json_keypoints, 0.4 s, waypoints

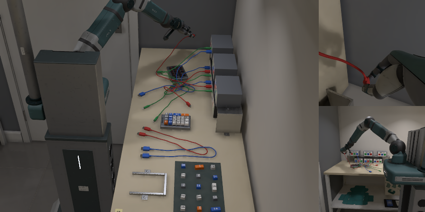R 642 -491 164, 10 -77 -62, 99 13 0, 4, tips 15 33 124, 16 59 126, 7 45 62. Base. Camera -1397 -424 1184, 80 4 -60, 6 -100 0
{"arm": {"points": [629.2, -398.1, 238.9, 629.8, -492.6, 163.9, 653.8, -489.4, 164.0], "thumb": [15.2, 32.9, 124.2], "index": [15.6, 59.3, 125.7], "middle": [6.7, 45.1, 62.4]}, "base": [0.0, 0.0, 0.000]}

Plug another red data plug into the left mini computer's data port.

{"arm": {"points": [579.7, -433.0, 237.1, 575.9, -522.9, 157.1, 595.8, -523.1, 158.9], "thumb": [16.1, 43.6, 121.0], "index": [17.5, 47.2, 121.7], "middle": [6.6, 45.1, 62.3]}}
